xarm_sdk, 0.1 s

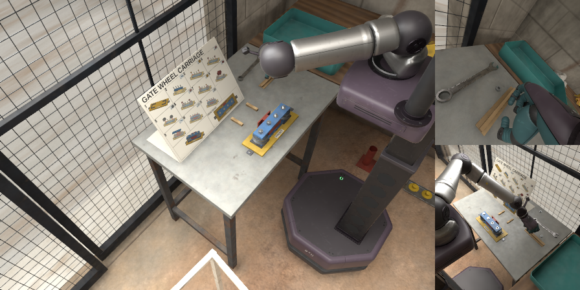R 523 -71 855, 1 0 -100, 30 -96 0, 14, tips 18 26 106, 17 68 107, 7 43 74, -10 40 66, -21 39 60. Base. Camera -75 898 1883, 42 -42 -81, -76 -65 -6
arm.set_servo_cartesian([523.2, -70.7, 855.2, 179.9, -0.4, 17.2])
arm.set_gripper_position(127)
arm.move_thumb(17.7, 26.3, 106.0)
arm.move_index(17.3, 67.9, 107.5)
arm.move_middle(6.5, 43.4, 73.9)
arm.move_ring(-10.2, 40.0, 66.0)
arm.move_little(-21.2, 38.9, 59.7)
base.move(0.0, 0.0, 0.0)

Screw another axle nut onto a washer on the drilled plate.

arm.set_servo_cartesian([555.1, -114.5, 847.5, 179.9, -0.3, 6.2])
arm.set_gripper_position(126)
arm.move_thumb(17.7, 26.1, 106.0)
arm.move_index(17.4, 68.4, 107.3)
arm.move_middle(6.5, 43.6, 73.3)
arm.move_ring(-10.3, 39.9, 65.9)
arm.move_little(-21.6, 38.8, 59.8)
base.move(0.1, 0.2, 0.0)
